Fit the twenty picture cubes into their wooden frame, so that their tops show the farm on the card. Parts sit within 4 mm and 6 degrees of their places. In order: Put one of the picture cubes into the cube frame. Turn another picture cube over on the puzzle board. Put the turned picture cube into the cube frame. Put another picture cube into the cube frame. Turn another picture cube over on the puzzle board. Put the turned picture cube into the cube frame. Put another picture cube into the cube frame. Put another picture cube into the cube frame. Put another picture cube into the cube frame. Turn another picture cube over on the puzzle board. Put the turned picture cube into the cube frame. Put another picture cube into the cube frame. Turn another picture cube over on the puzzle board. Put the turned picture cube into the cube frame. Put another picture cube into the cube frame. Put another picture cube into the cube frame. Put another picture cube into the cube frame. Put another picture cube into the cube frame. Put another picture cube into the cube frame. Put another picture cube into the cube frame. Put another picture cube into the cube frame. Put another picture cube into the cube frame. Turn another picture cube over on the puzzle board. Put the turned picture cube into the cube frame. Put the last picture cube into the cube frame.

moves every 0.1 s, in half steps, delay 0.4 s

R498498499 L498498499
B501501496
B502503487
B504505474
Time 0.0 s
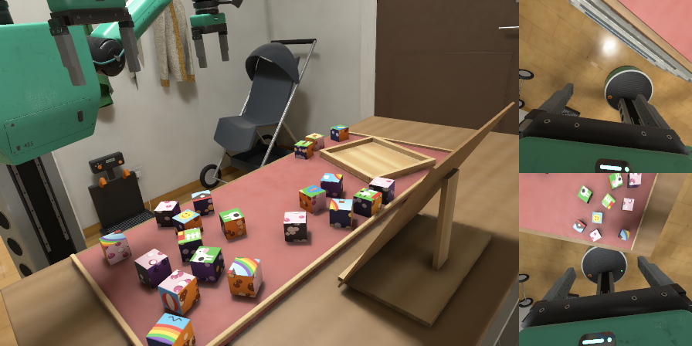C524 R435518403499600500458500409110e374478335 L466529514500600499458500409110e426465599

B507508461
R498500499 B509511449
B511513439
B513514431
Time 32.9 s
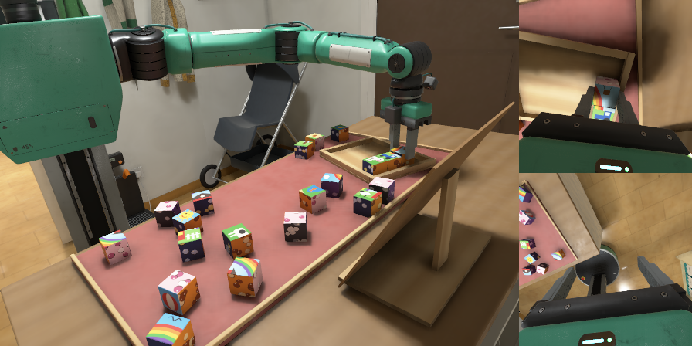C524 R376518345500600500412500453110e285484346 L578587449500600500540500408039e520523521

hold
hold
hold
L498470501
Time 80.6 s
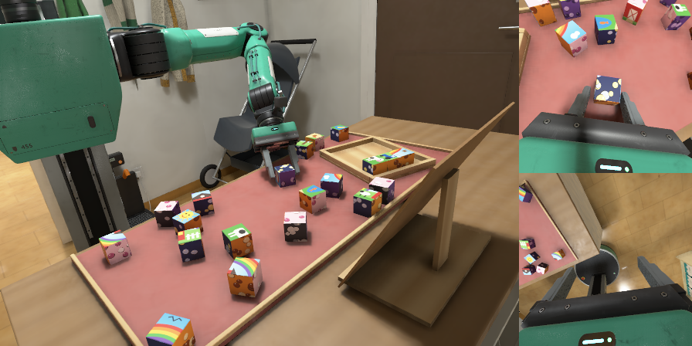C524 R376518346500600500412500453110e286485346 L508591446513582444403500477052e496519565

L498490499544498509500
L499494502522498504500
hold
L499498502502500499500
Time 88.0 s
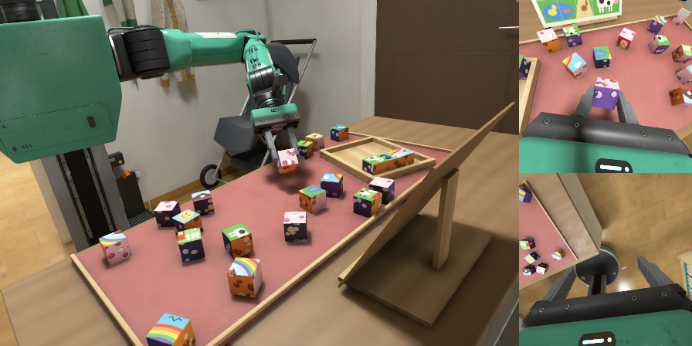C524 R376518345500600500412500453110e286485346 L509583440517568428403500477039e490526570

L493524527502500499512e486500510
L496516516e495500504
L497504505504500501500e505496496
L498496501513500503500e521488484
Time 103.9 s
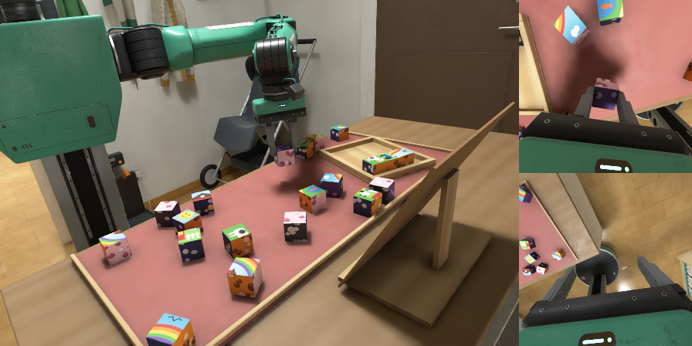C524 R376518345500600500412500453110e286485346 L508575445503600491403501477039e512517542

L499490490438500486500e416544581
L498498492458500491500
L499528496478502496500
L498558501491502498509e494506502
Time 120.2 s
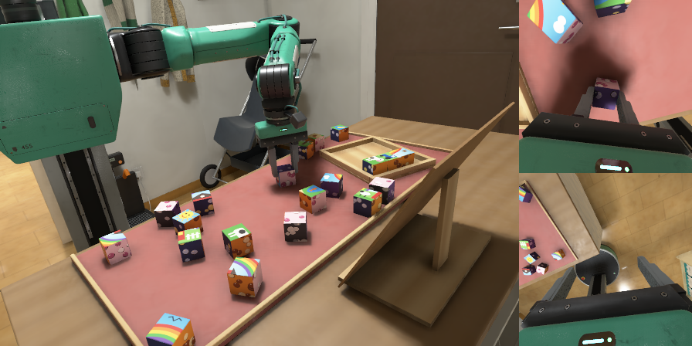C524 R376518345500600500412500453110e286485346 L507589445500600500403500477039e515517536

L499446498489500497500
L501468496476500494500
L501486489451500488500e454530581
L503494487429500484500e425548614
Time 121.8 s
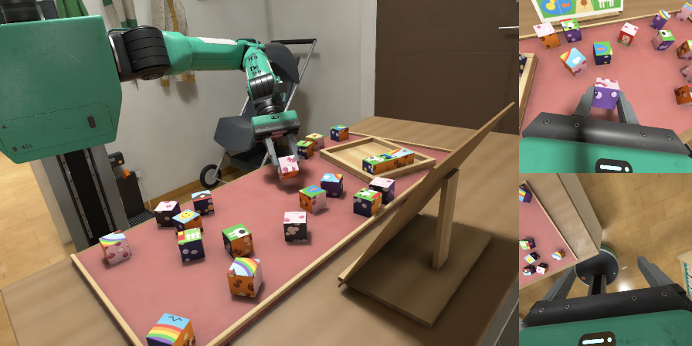C524 R376518345500600500412500453110e286485346 L509586441517568429403500477040e488531570

L496516516e493500506
hold
hold
L498496501
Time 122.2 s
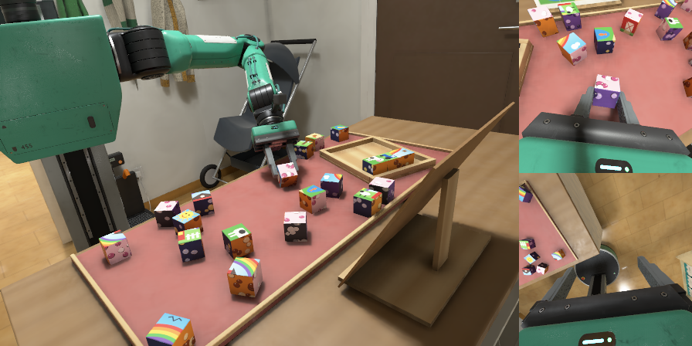C524 R376518346500600500412500453110e286485346 L508591445517568429403500477043e486529573

L498494501513500503500
L499494498529500507500
L501494496551500511500
L503494495568500513500e601466398
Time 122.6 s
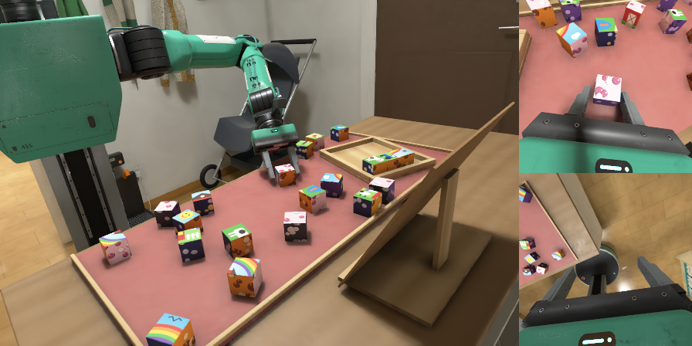C524 R376518345500600500412500453110e286485346 L508592446517568429403500477052e485529573

L501490496577500516500
L499488498577500516500
L498488499561500512500
L498490501541500507500
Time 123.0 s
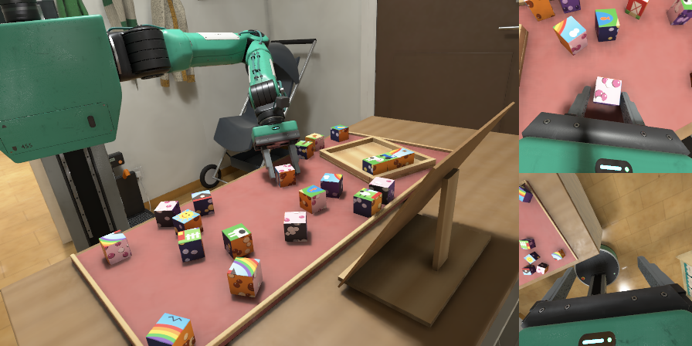C524 R376518346500600500412500453110e286485346 L508591445512585449403500477052e500523560

L499494502522500504500
hold
L498498501502500499500
L498498501
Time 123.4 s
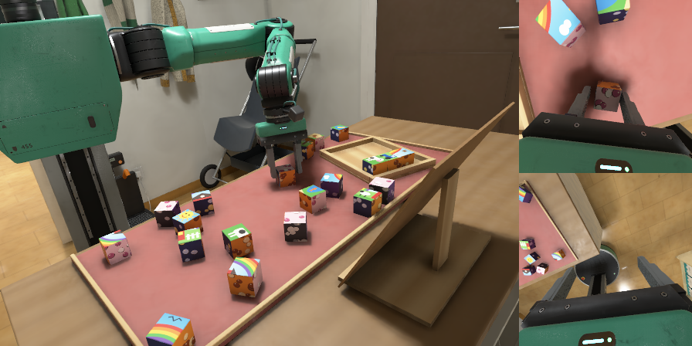C524 R376518345500600500412500453110e286484346 L508590444501600496403500477052e515517538

hold
L495498504
L493498504500498500483
hold
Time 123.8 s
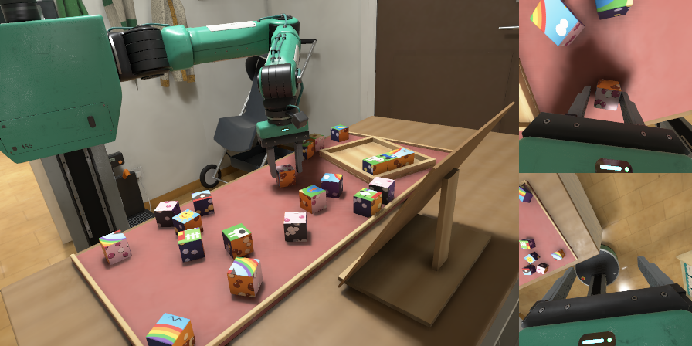C524 R376518346500600500412500453110e285484346 L508590444500600500403500478052e516516535

L496498501
hold
L496496501
L498480501
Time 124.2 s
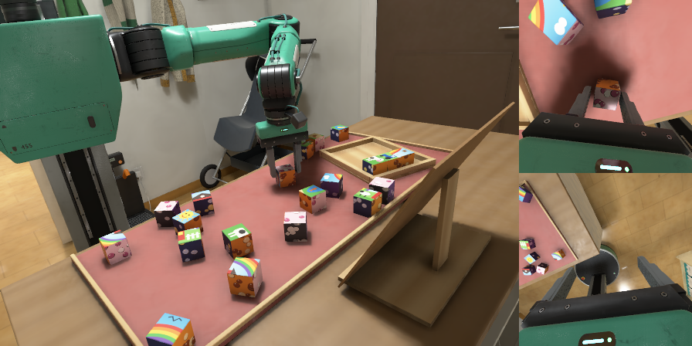C524 R376518345500600500412500453110e285484346 L507590445500600500403500477039e516517535

L498458501
L498440501
L498434501498500499500
L500448500489500497500
L501468496474500495500
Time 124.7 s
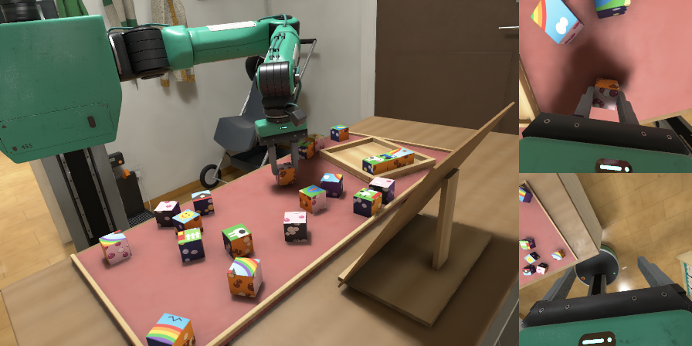C524 R376518345500600500412500453110e286484346 L507584445500600500403500477039e515516536

L502486491451500488500e453532579
L503494487431500484500e428548609
L500494485421502482500e406558625
L500492485421502484500e399554615
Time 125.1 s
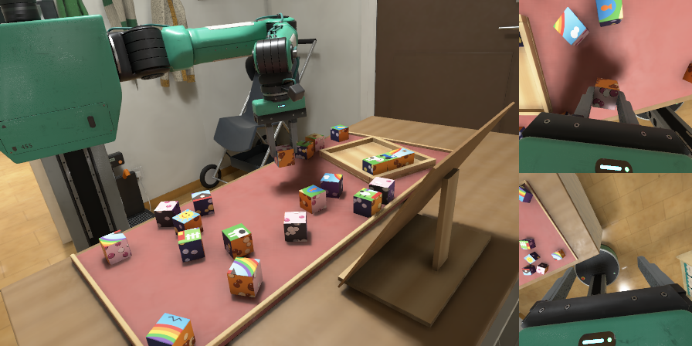C524 R376518345500600500412500453110e286484346 L508575444502600491403500477039e512517542

L499492490436502486500
L500498494458502491500
L499528496478500496500
L498558499493500498509e498508501
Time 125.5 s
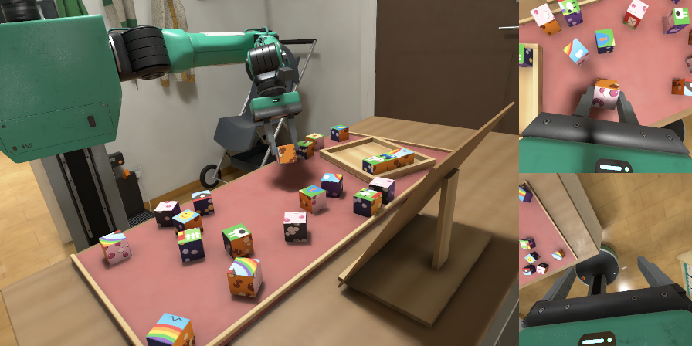C524 R376518346500600500412500453110e285485346 L509575441514581443403500477039e495528565

L496564501
L497552505500500500500e511492493
L494534514e504480501
L492524525
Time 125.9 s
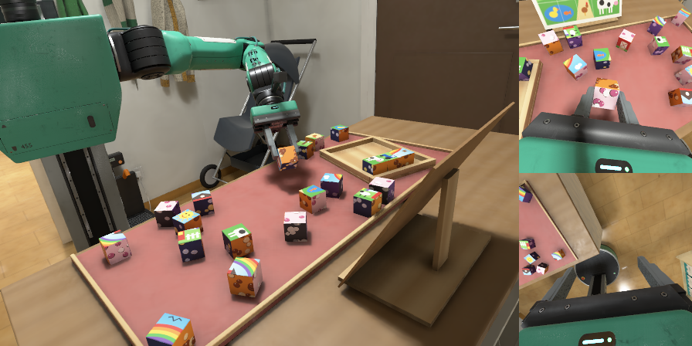C524 R376518345500600500412500453110e286485346 L509580440517568429403500477039e488532571

L493520527
L494524524502500501512
L497518518502500501500
L498506507
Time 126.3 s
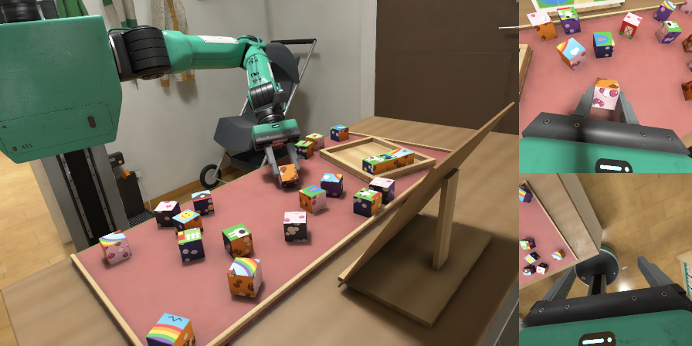C524 R376518345500600500412500453110e286485346 L508589443517568428403500477040e487529572

hold
L498498501502500499500
L500496500513500503500
L500494500529500507500
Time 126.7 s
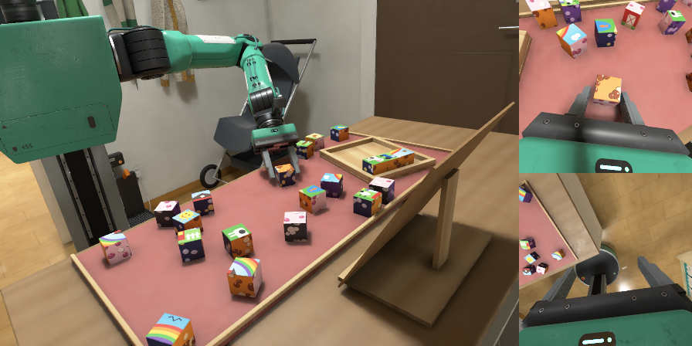C524 R376518345500600500412500453110e286485346 L508592446517568429403500477052e485529573

L499494496551500511500e576470436
L501494496568500513500
L503490495576500514500
L499488498577498516500
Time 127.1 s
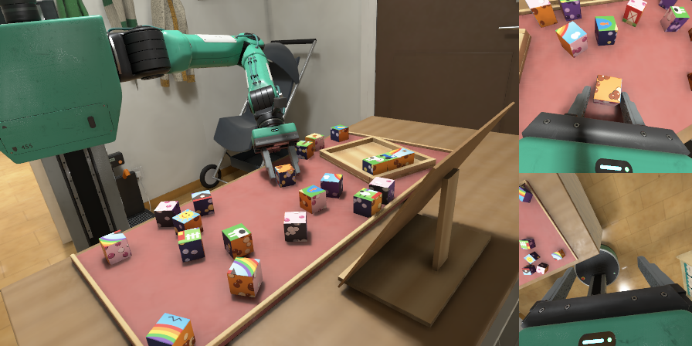C524 R376518346500600500412500453110e286485346 L508592446514578439403500477052e490526570

L498488499561500512500
L498490499544500509500
L499494502524500504500
hold
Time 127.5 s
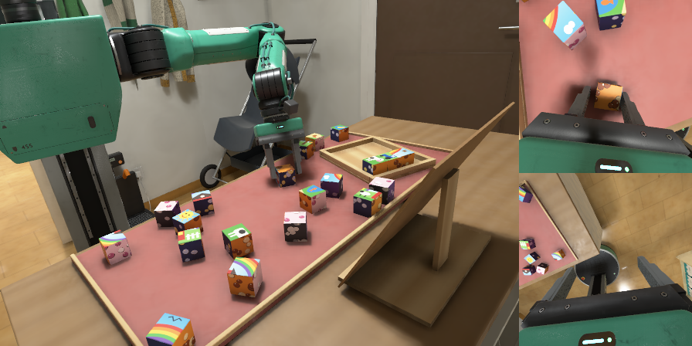C524 R376518345499600500412500453110e286485346 L508591445505598480403500477052e510519547

hold
hold
L496498501
L492498502500498500483
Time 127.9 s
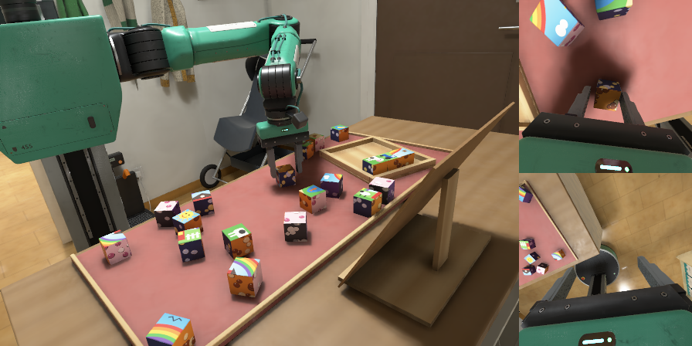C524 R376518345500600500412500453110e286485346 L508590445500600500403500477052e516517535

hold
hold
hold
L498494501
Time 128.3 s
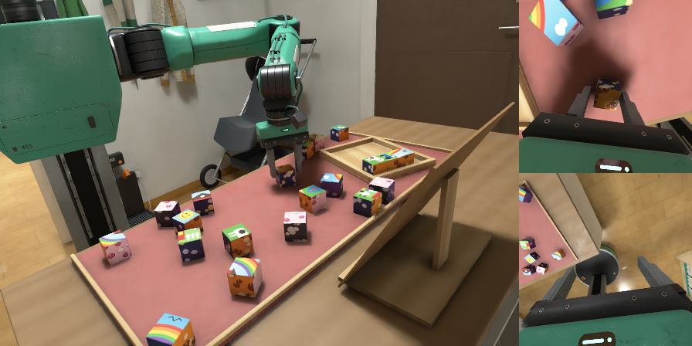C524 R376518345500600500412500453110e285485346 L508590445500600500403500477040e516517535

L498478501
L498458501
L498442501
L499436502498500499500
L498448499489500497500
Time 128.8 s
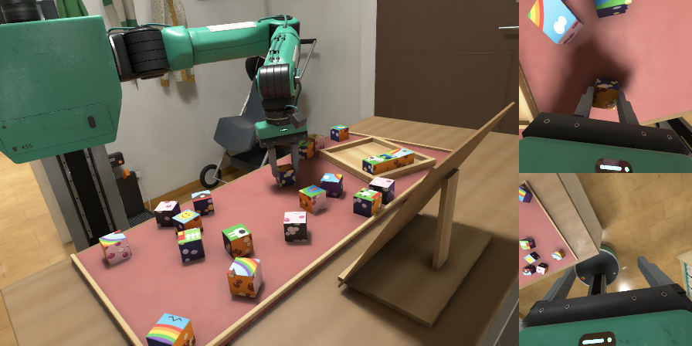C524 R376518345500600500412500453110e286485346 L508587445500600500403500477039e515517536

L499468496474500495500
L501486489451500488500e454530581
L503492487430502486500e425550614
L502494485419502483500
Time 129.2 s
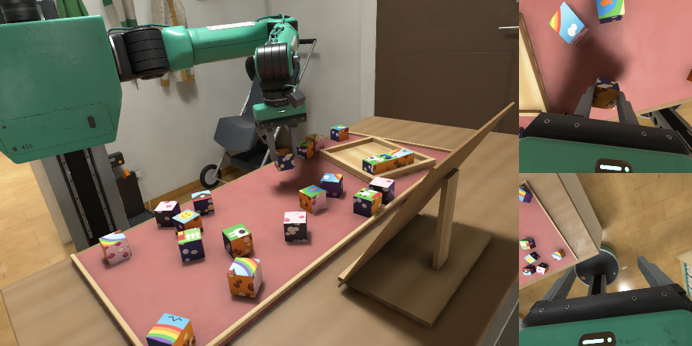C524 R376518345500600500412500453110e286485346 L507577445501600497403500477039e514517539

L501492487421502482500
L499492490438502486500
L498498492458500491500e445530548
L499528496478500496500e474518520
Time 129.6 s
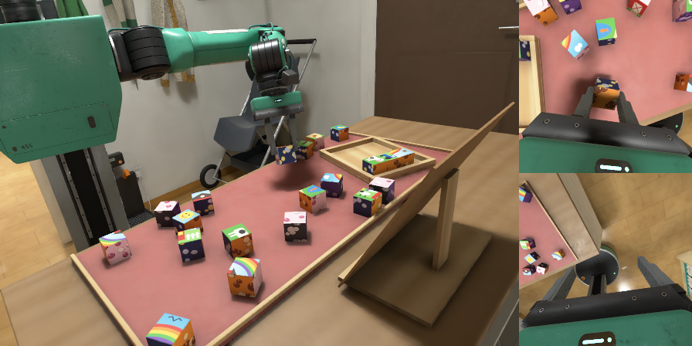C524 R376518346500600500412500453110e285484346 L509575442511589455403500477039e500525559

L498558501494500500509e496512501
L499564502500500500500e509500493
L497552505500500500500e512490491
L494534514e506478498
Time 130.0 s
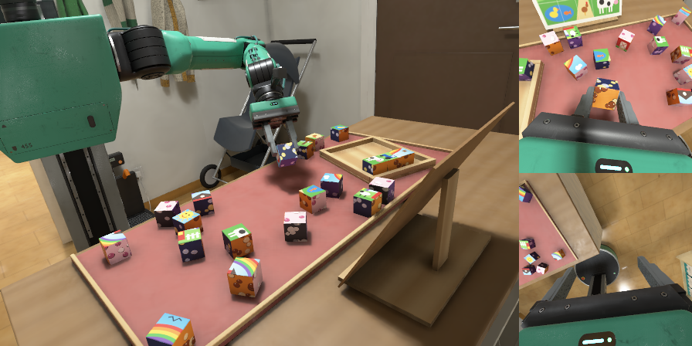C524 R376518345500600500412500453110e286485346 L509576440517568429403500477039e488532571

L492524523
L493520527
L493524527502500499512
L497518518
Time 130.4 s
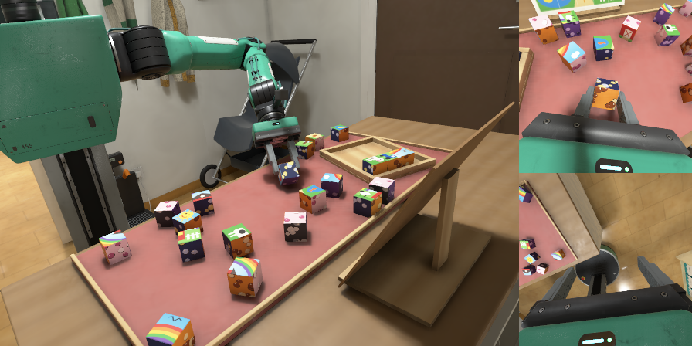C524 R376518345500600500412500453110e286485346 L509588441517568429403500477040e489530570

hold
L498500501
L496498501502500501500
L498496501513500503500
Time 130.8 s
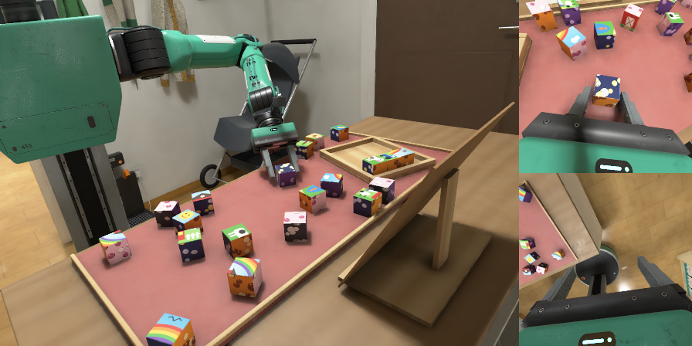C524 R376518345500600500412500453110e286485346 L508592446517568429403500477052e485529573

L500494500528500505500
L501494496549500512500
L501492496568498514500e601466398
L501490496579500516500e610466370
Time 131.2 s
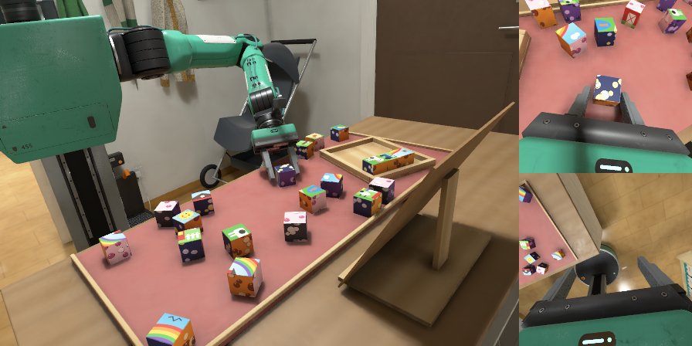C524 R376518346500600500412500453110e286485346 L508592446516571431403500477052e487528572

L501488498576500514500
L499488498561500512500
L498490499542500509500
L498492501522500504500
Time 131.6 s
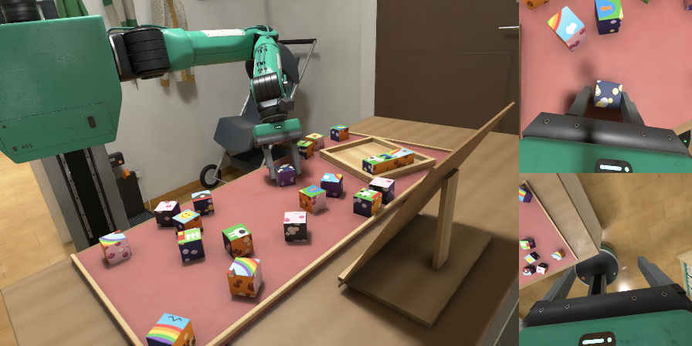C524 R376518345500600500412500453110e286485346 L508591445506596474403500478052e505521554

hold
hold
hold
L494500502500498500500
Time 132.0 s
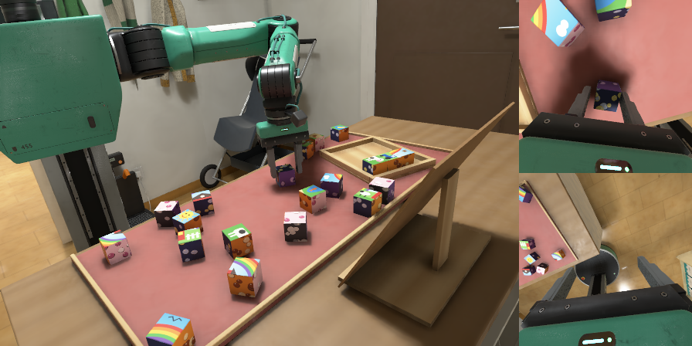C524 R376518345500600500412500453110e286484346 L508590444500600500403500478052e515517536

L491500505500498500483
L493498504
hold
hold
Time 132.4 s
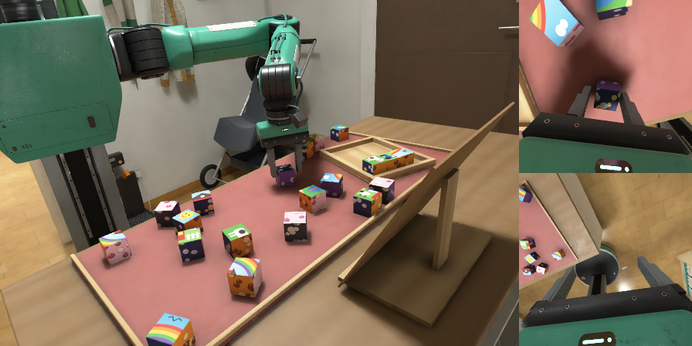C524 R376518345500600500412500453110e285484346 L508590444500600500403500477052e516517535

L498494501
L498478501
L498458501
L498440501
L498436501499498498500
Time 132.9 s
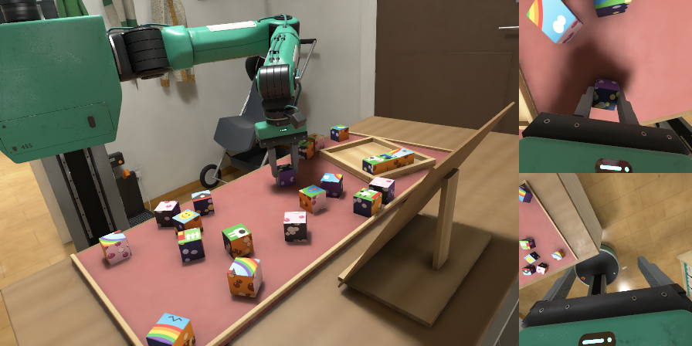C524 R376518345500600500412500453110e285485346 L507590445500600500403500477039e515517536

L499448498489498497500
L501470496476500494500
L502486491451502488500
L503492487429502484500e425548614
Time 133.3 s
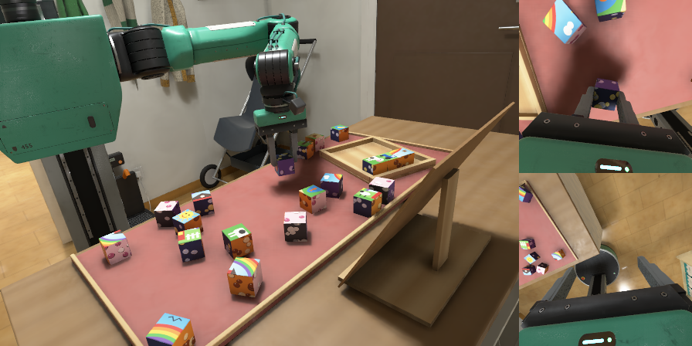C524 R376518345500600500412500453110e286484346 L507579445500600499403500476039e515516537

L501494487419502483500e403560624
L500490485421502482500e400556610
L501490489438502486500e418542579
L500498492458502491500
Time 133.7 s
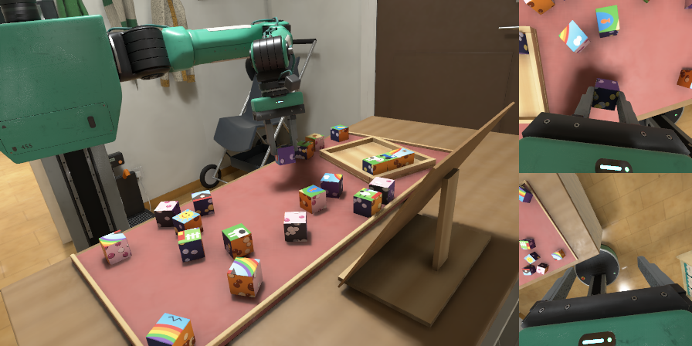C524 R376518345500600501412500453110e286485346 L508575443508595468403500477039e505522553

L499530496478500496500
L496558501492500500509e496506499
L497564503
L497552505500500500500e512490491
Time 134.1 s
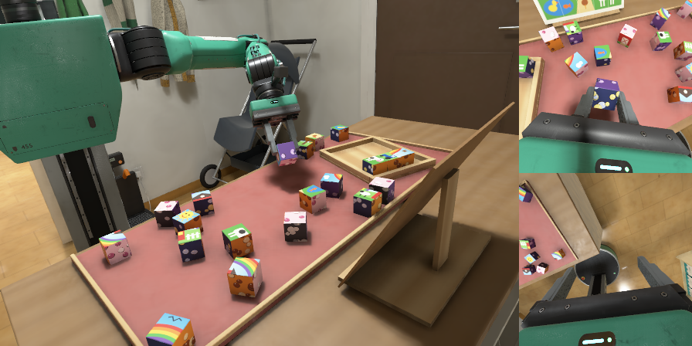C524 R376518346500600500412500453110e286485346 L509574441516571431403500477039e489531570

L494536514e506480498
L492524523
L493520527
L492524525502500499512
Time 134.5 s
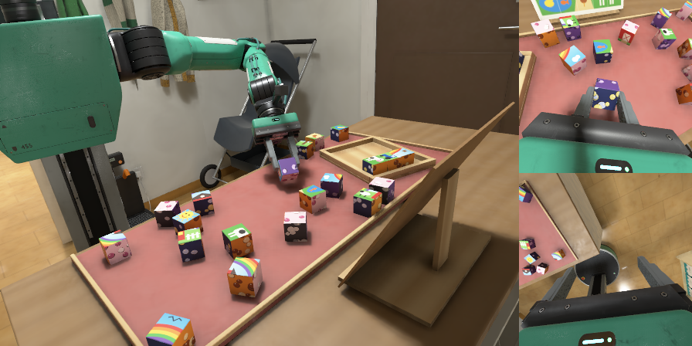C524 R376518345500600500412500453110e286485346 L509587441517568429403500477040e489531570

L496516516
L500506506
hold
L498498501502500501500
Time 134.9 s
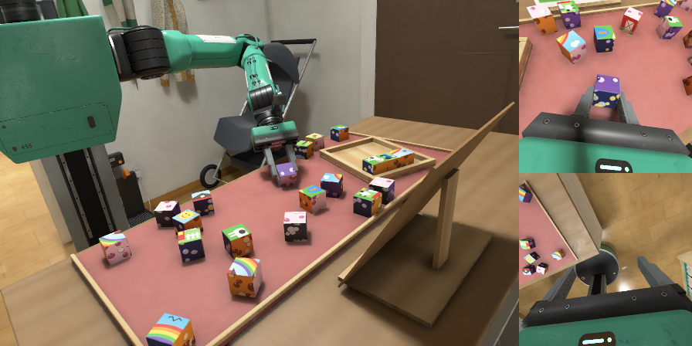C524 R376518346500600500412500453110e286485346 L508591445517568428403500477044e486529573

L498496501513500503500
L500494500528500505500
L501494498549500512500e573474432
L501492496568500514500
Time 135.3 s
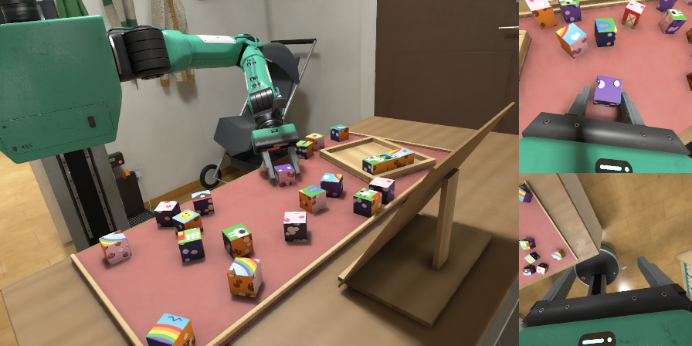C524 R376518345500600500412500453110e286485346 L508592446516569430403500477052e486529573

L501490496577500516500
L499490496576500514500
L499490498561500512500
L498490499544500509500
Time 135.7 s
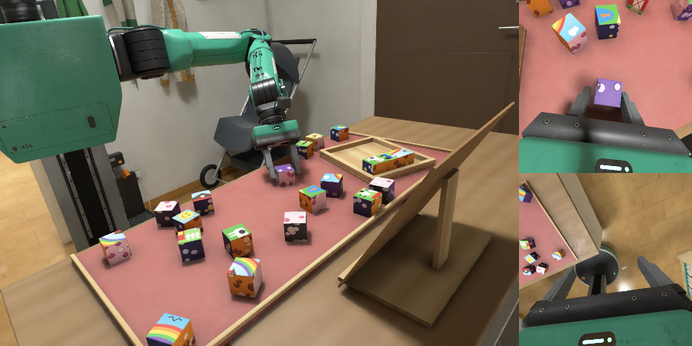C524 R376518345500600500412500453110e286485346 L508591445509591461403500478052e499523561

L499492502524498504500
hold
hold
L498498501
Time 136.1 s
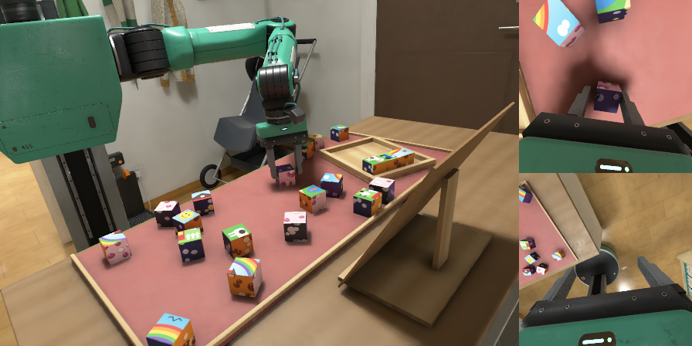C524 R376518345500600500412500453110e286485346 L508590444501600496403500478052e515517537

hold
L495498504
L489498507500500500483
hold
